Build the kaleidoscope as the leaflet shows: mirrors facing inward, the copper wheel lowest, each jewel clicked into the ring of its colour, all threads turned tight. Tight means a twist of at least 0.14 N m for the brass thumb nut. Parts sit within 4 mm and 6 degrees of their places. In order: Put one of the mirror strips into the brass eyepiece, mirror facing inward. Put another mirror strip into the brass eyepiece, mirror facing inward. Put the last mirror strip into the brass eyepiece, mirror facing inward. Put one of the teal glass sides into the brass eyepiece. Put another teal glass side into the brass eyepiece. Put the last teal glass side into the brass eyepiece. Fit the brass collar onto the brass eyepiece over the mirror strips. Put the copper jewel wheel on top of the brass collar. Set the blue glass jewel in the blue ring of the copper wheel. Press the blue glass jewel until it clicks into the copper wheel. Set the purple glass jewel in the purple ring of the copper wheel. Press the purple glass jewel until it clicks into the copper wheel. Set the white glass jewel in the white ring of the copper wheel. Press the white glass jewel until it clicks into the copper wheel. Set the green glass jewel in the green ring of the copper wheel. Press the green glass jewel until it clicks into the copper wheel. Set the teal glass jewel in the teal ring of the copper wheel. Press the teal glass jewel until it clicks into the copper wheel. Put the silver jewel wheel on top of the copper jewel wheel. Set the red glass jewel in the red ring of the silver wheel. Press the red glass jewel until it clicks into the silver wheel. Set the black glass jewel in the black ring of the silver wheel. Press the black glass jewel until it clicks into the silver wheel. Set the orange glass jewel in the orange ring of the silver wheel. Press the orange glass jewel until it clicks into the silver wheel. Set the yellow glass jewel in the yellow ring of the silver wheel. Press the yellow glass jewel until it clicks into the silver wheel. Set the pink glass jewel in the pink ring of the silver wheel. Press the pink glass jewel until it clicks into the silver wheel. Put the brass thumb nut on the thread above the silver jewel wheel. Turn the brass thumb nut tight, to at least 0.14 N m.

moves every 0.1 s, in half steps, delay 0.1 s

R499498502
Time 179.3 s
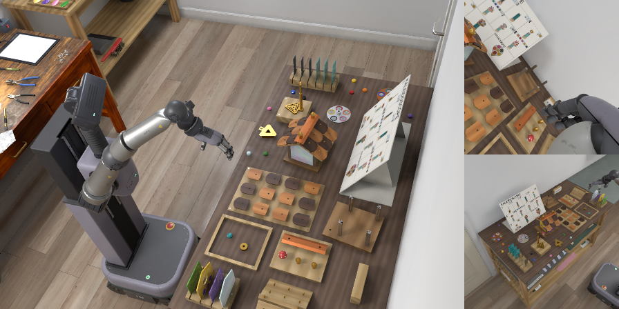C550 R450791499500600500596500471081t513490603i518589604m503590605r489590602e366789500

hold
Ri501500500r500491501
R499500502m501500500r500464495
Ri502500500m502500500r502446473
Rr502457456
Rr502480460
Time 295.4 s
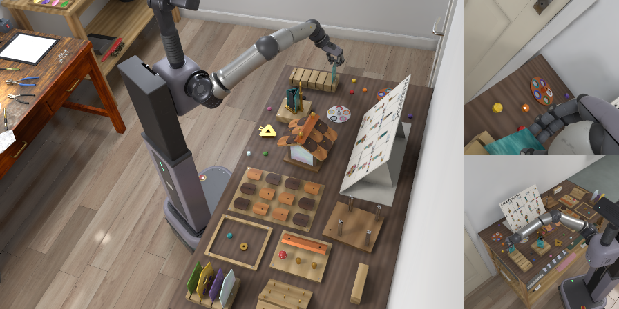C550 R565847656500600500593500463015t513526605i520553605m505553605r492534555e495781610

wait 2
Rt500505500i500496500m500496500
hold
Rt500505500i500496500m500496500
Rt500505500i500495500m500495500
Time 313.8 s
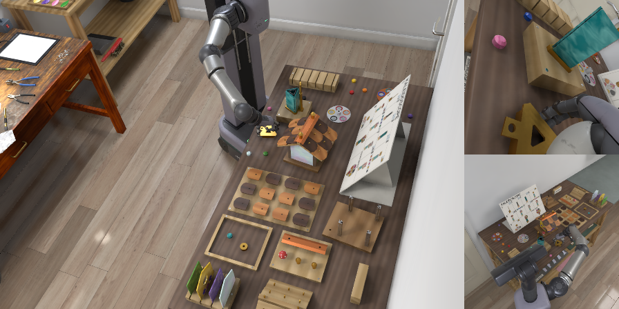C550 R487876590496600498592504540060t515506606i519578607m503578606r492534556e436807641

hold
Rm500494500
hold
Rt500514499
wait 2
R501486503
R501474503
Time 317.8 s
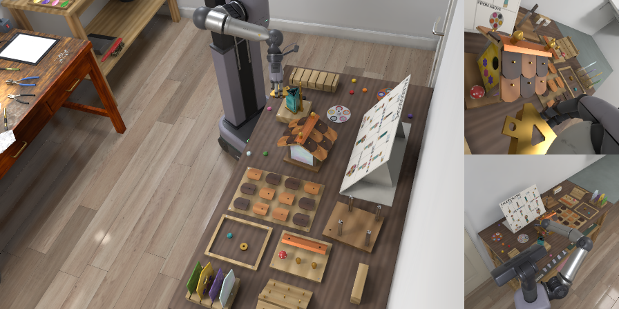C550 R506829607500600504480504402060t515506606i518579607m502578606r492534556e444768656

R557476549500584500500e613478517
R555482548500574500500e603492515
R547494542500562500500
R537506536500548500500
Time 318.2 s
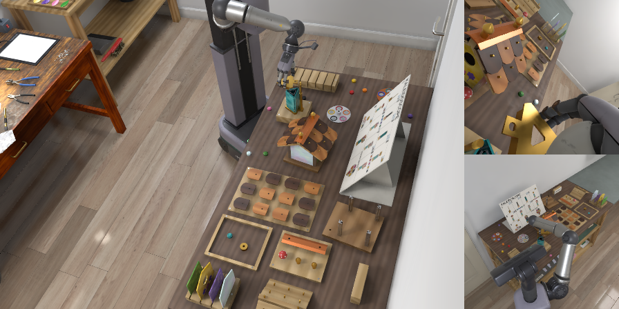C550 R516825615502600503436504423060t515506606i518579607m502578606r492534556e462765659

R523510523500530500500
R511506514
hold
hold
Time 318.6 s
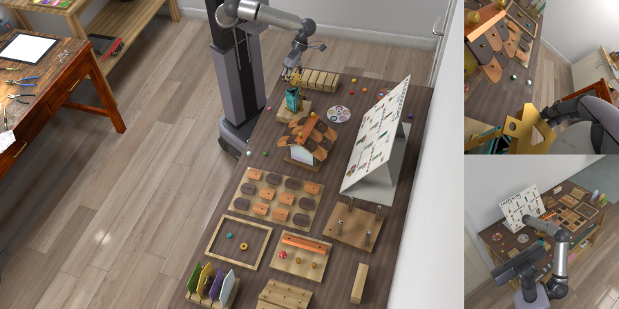C550 R520827619502600503424504435060t515506606i518579607m502578606r492534556e467766660

hold
R501506503500500500500
R501514503500502500500
R501522503
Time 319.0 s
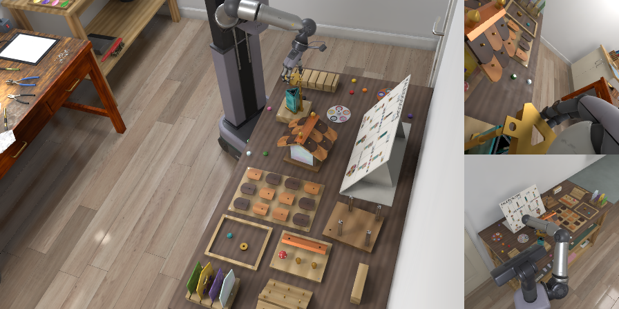C550 R520827619502600503424504435060t515506606i518579607m502578606r492534556e467766660

R501522503
R501520503
R501516503
hold
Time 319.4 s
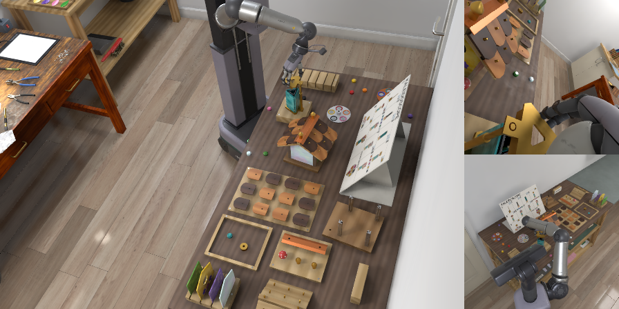C550 R520832619502600503423504436060t515506606i518579607m502578606r492534556e469767659

hold
hold
R499498502
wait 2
R501516503
R501534503e505516489
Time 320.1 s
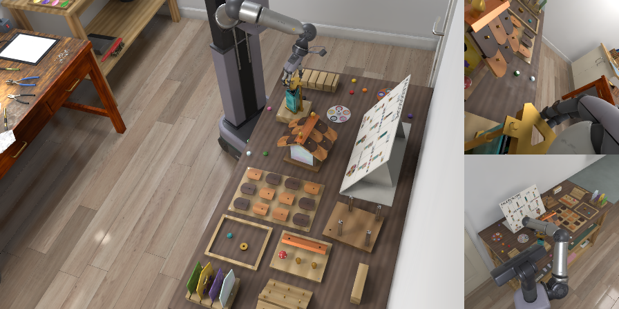C550 R520832619502600503423504436060t515506606i518579607m502578606r492534556e469767659

R501546503e506520485
R501546503502500501500
R501530503
hold
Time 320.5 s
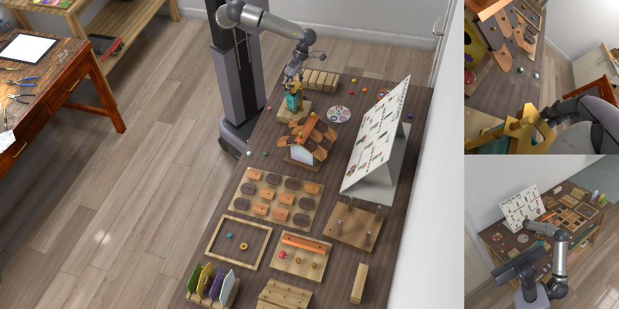C550 R520840619502600504423504436060t515506606i518579607m502578606r492534556e470770656

hold
hold
R498498504
R498502504
R499506502
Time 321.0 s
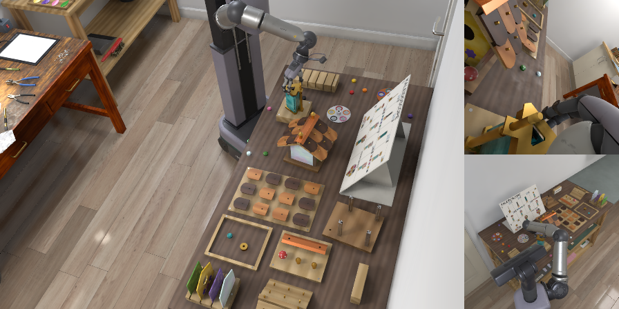C550 R520841619502600504423504436060t515506606i518579607m502578606r492534556e470770656

R501508503
R501508503
R501508503
R501510503
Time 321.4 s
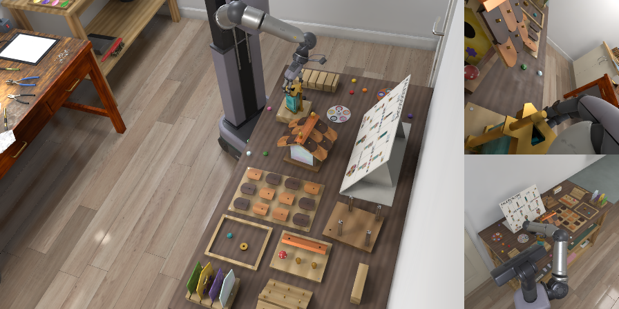C550 R520843619502600504423504436060t515506606i518579607m502578606r492534556e470771656

R499510502
R499510502
hold
hold
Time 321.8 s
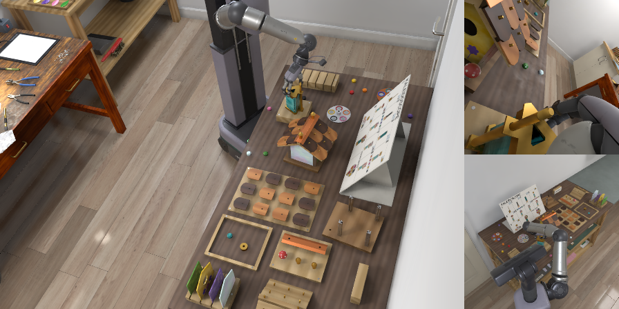C550 R520845619502600504423504436060t515506606i518579607m502578606r492534556e471772656

hold
hold
R501500503t500507500i500497500m500497500
Rt499500500i500499500m500499500
Rt500499500i500501500m500502500
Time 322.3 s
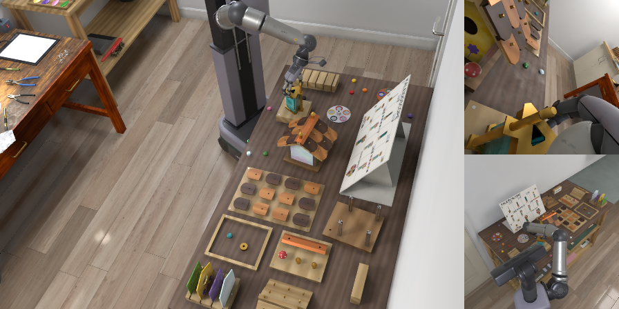C550 R520845619502600504423504436060t515506606i518579606m502579606r492534556e471772656

R501494503t500498500i500502500m500502500
R501482503
R501466503
R500458504t499497500m501503500
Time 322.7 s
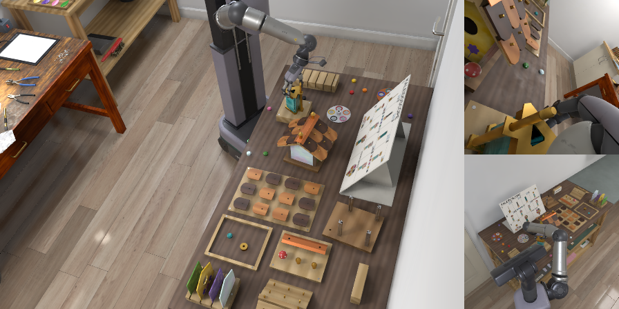C550 R520844619502600504423504436064t515504606i518581606m502580606r492534556e471771656

R498458504t499495500i501500500m502503500
R499470502t498494499i501501499
R501484503t498495499i501502499
Rm501501499e497502497
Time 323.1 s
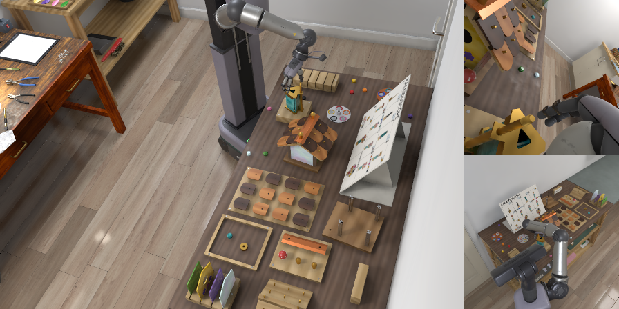C550 R520838619502600504423504436071t514498606i519581606m504583606r492534556e470769658

Rt499497499
R499498502
hold
R496490509t500508500i500492500m500491500
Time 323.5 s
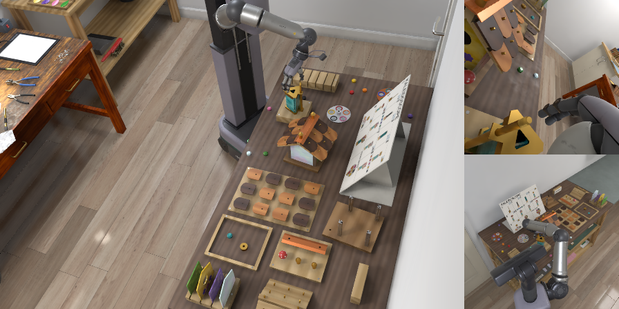C550 R520837619502600504423504436076t513495605i520583605m505584605r492534556e469769657

R486476522t500512500i500488500m500487500
R471472542t500511500i500489500m500488500
R456482561t500510500i500489500m500488500e450470515
R449498572t500511500i500488500m500488500e445476511
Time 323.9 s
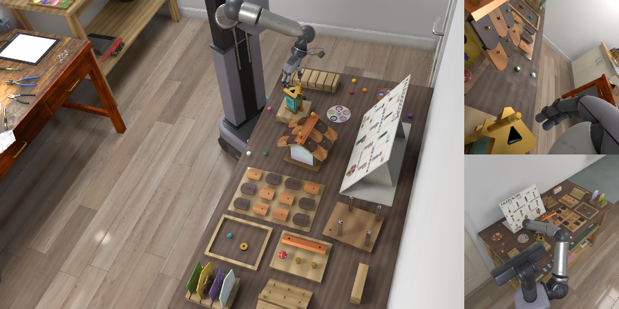C550 R517834623502600504423504436053t513506605i520571605m505571605r492534556e464765659

R449510572t500511500i500490500m500490500e450482509
R455516563t500505500i500495500m500495500e459486508
R461516553t500503500i500497500m500497500e468490508
R474512539m500499500e479494504
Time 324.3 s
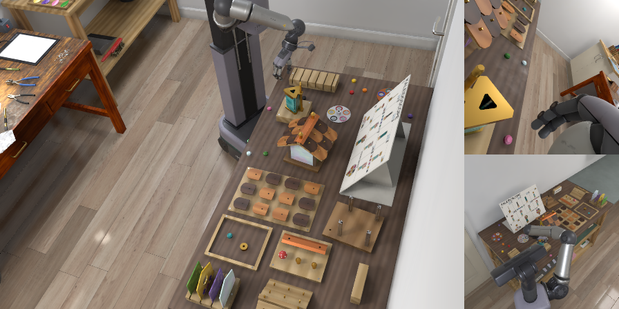C550 R509836633502600504423504436032t513516605i520561605m505561605r492534556e458763660

R486506522t500506498i500496499m500497499r500500499
Rt500502500i500499500m500499500r500501500
Ri500501500m501500500r500501500
Rr500500501
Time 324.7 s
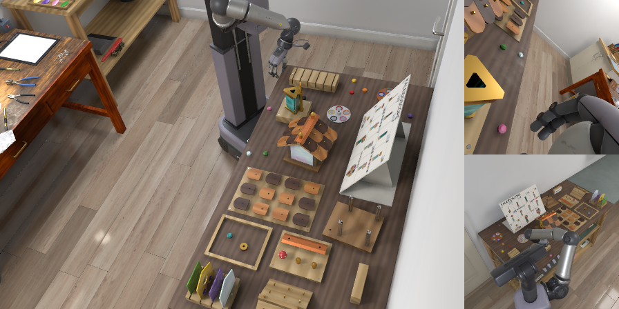C550 R506837638502600504423504436026t513520604i520558605m505559605r492534555e455762661

hold
hold
B501506499
B503517497
B505531495
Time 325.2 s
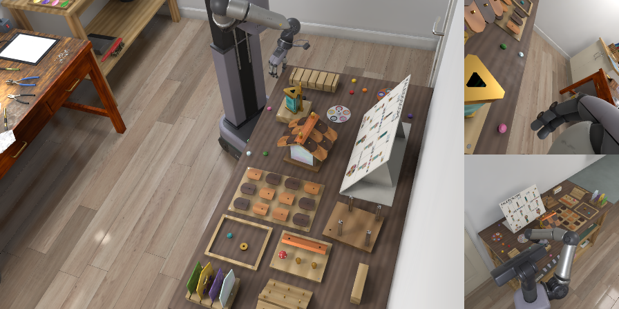C550 R506838638502600504423505436028t512519605i520560605m506559605r492534556e455762661

B507543494
B508552493
B510559491
B511563490
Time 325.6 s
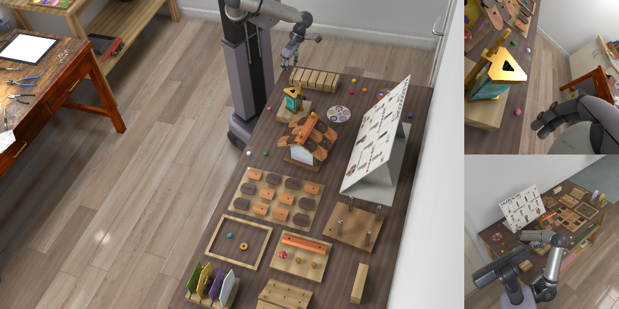C550 R523837650502600504422504438028t512519605i520560605m506559605r492534556e473762674

B511564490
B510563491
B510559491
B509553492
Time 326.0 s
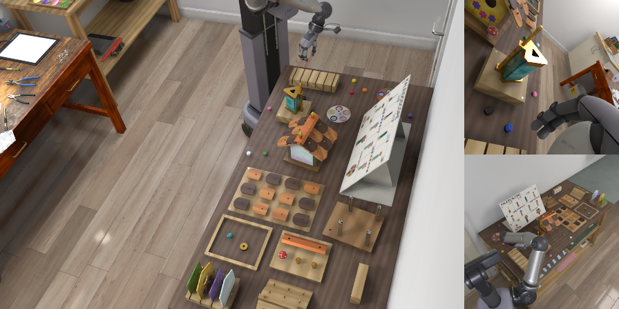C550 R543837663502600504420504440028t512519605i520560605m506559605r492534556e494762688

B507544493
B505534495
B504521497
B502509499
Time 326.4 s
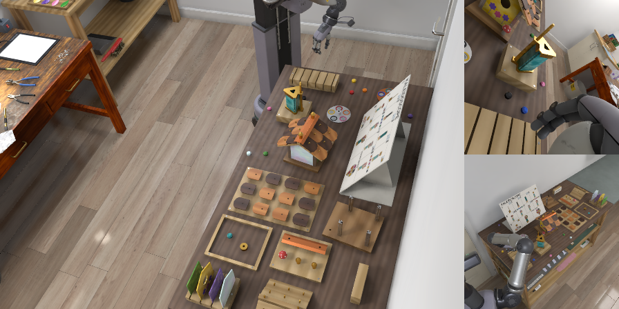C550 R555837670502600504419504441028t512519605i520560605m506559605r492534556e506762696

B505506500
B513511500
B523521500
B531530500
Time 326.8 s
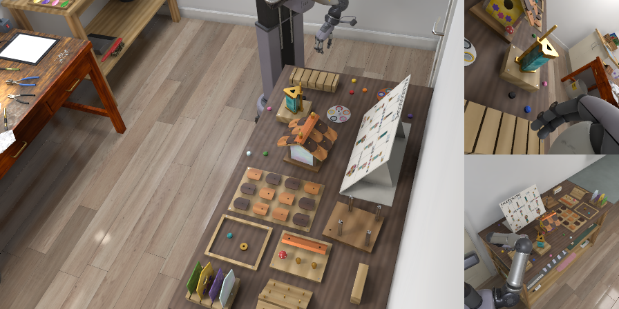C550 R560837669503600504419505442028t512519605i520560605m506559605r492534556e512762695

B538537500
B544541500
B547543500
B548544500
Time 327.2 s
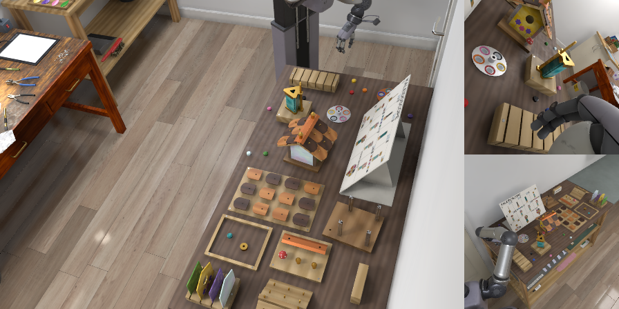C550 R582837666502600504419504441028t512519605i520560605m506559605r492534556e530762693

B546544500
B543541500
B538536500
B532529500
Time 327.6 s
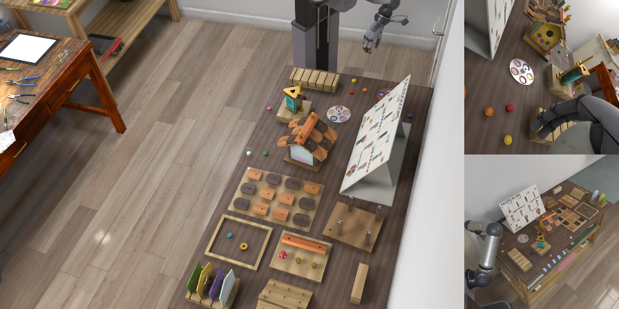C550 R611837661502600504419504441028t512519605i520560605m506559605r492534556e562762688

B523521500
B514513500
hold
hold
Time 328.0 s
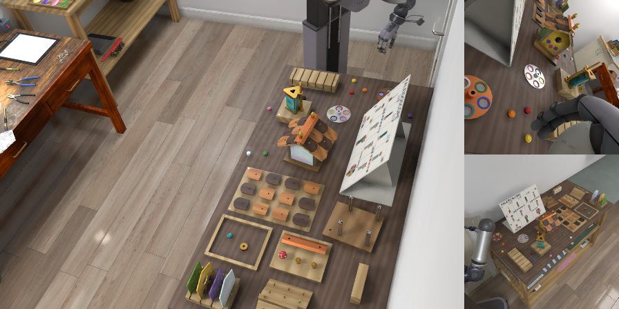C550 R621838660502600504419504442028t512519605i520560605m506559605r492534556e570762686

hold
hold
hold
R504500502
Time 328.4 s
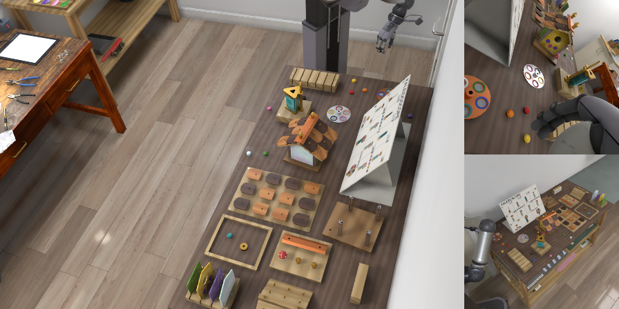C550 R620837660502600504419504442028t512519605i520560605m506559605r492534556e571762686

hold
hold
R501510472500514500500
R504524441499530502500
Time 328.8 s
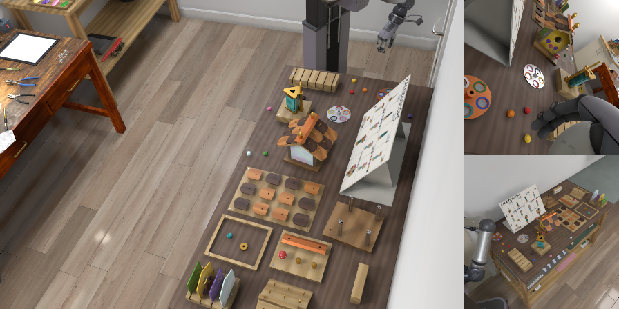C550 R620838659503600504418504443028t512519605i520560605m506559605r492534556e571762686

R506542411497554501500
R508556397497570503500e572562455
R507568398497582503500e581582450
R506578407496584505500e580598452
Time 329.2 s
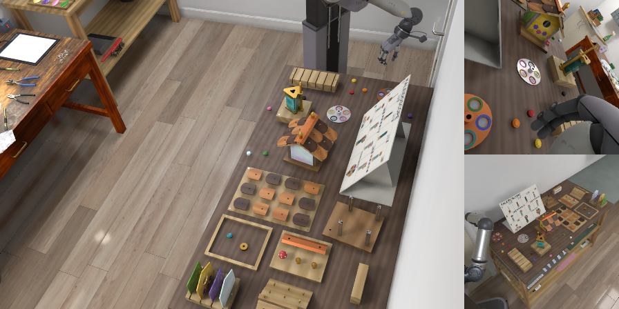C550 R621845645502600503405503470028t512519605i520560605m506559605r492534556e579768682

R506584426497578503500
R505586443497568503500
R502580466497552501500
R502570481497538501500
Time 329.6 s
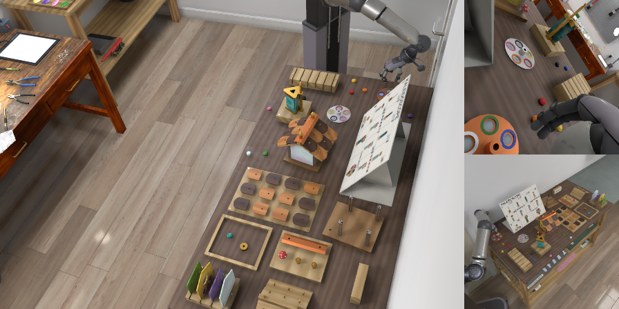C550 R621860632501600501401500515028t512519605i520560605m506559605r492534556e592785674

R501544494497522501500
R501520498
hold
hold
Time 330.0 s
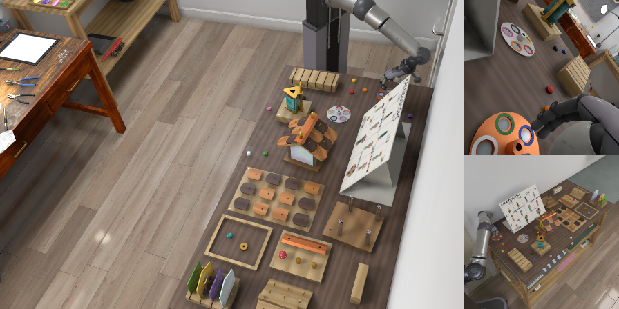C550 R621867630500600500404500528028t512519605i520560605m506559605r492534556e596794672

hold
R501518503
R501538503500498500500
R501546503
R501540503
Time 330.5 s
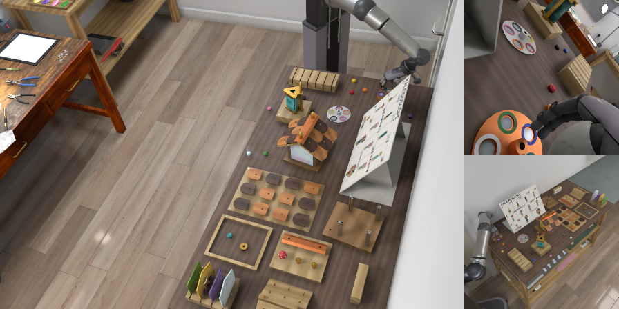C550 R621871630500600500404500527028t512519605i520560605m506559605r492534556e597797672

R501524503
hold
hold
hold
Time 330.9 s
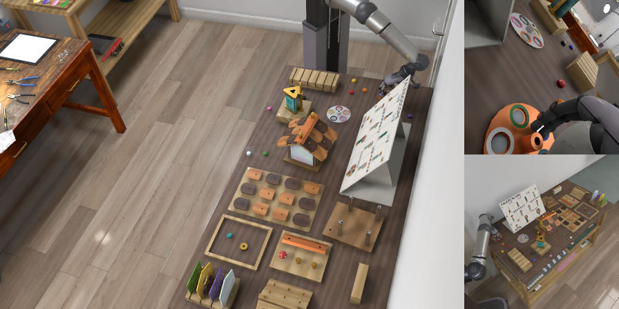C550 R622876630500600500404500527028t512519605i520560605m506559605r492534556e598799672

Rt500506500i500496500m500497501
Ri500495500m500496501
Rt500506500i500495500m500495500
Rt500506500i500495500m500494500
Rt500505500i500495500m500494500
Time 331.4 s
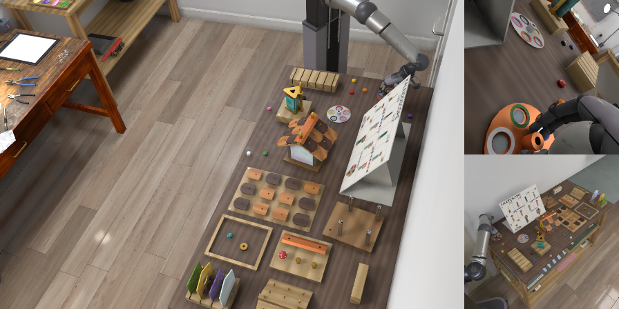C550 R622876630500600500404500527018t513525605i520555605m506555605r492534556e598799672

Rt500505500i500495500m500494500
Rt500502499i500499499m499498499
Rt501508497i500498499m499497498r500500499
Rt501514495i499496498m499495497r500500497
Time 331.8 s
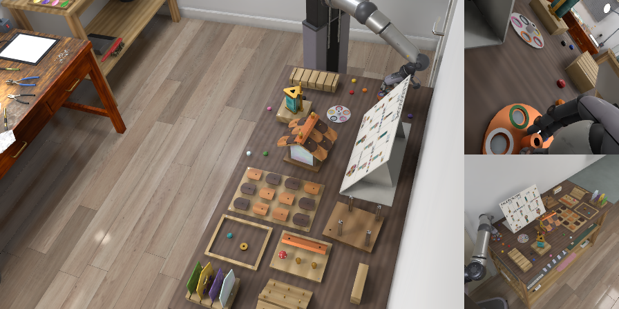C550 R622875630500600500404500527013t513526605i520552605m505551606r492534556e598799672

Rt501516495i499493498m500493497
R499494502t501514495
R499484502r500500498
R501472503r500500498e489486500
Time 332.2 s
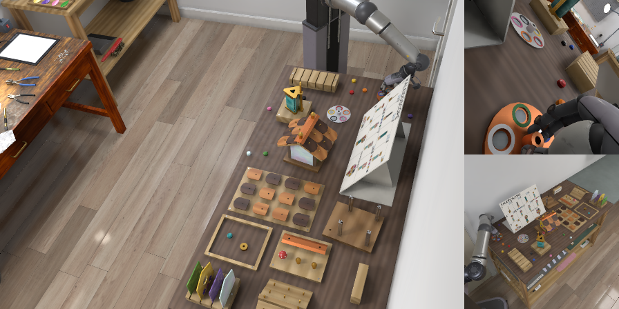C550 R622875630500600500404500527010t513529604i520552605m505551605r492534553e598798672

R501462503r500500498e489482500
R500458504e489480500
R500468504t500512496r500500498
hold
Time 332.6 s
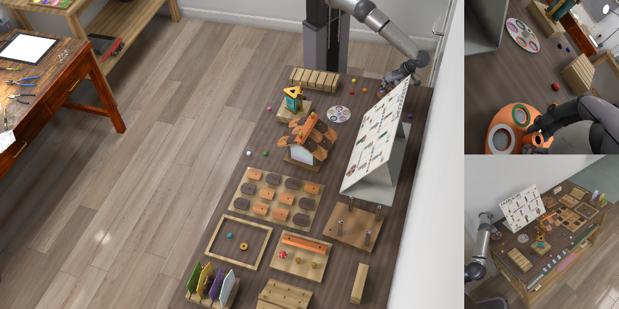C550 R622871630500600500404500527010t513529604i520552605m505551605r492534551e596796672

hold
Rr500501498
hold
hold
R473480497
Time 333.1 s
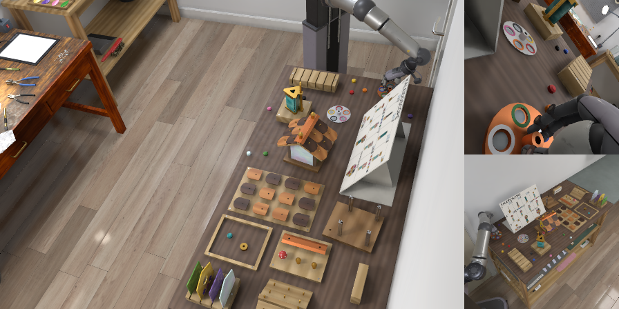C550 R622869630500600500404500527010t513529604i520552605m505551605r492535548e596795672

R444462493499498502500r500501499
R410440487500496500500
R393430486500494500500
R381424483500492500500e397438505
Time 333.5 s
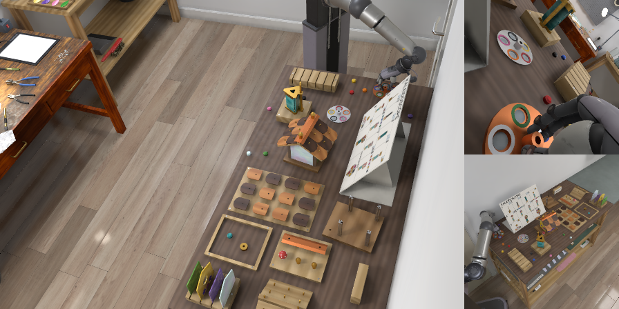C550 R614864628500600500403500526010t513529604i520552605m505551605r492536547e590789672

R376422483501492503500e394446512
R375420482501490503500e394454517
R375418482501490503500e400458524
R375418482501490503500e405464528
